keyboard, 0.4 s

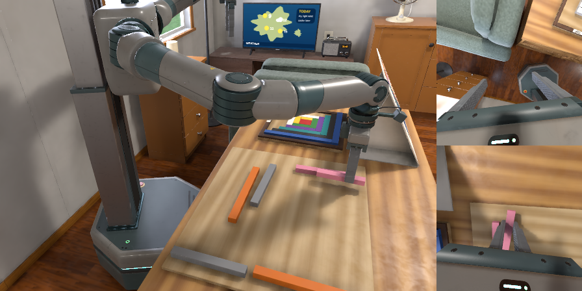R 358 547 733, 1 100 -1, -41 0 -91, 21. L 45 302 1569, 0 100 0, 7 0 -100, 128. Base. Camera 595, -2 51 86, 100 3 0

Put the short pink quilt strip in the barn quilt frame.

R> a8 r45 w64 x3
